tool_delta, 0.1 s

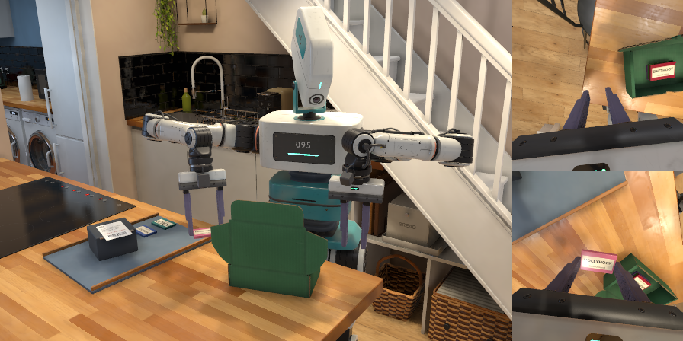R -154 565 1251, 5 97 -25, 97 1 24, 74. L 234 547 1116, 0 100 0, -95 0 32, 36. Base. Camera 1608, -1 30 95, 100 2 0

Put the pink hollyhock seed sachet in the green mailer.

R468549514504500519498 L500500500 B500500500
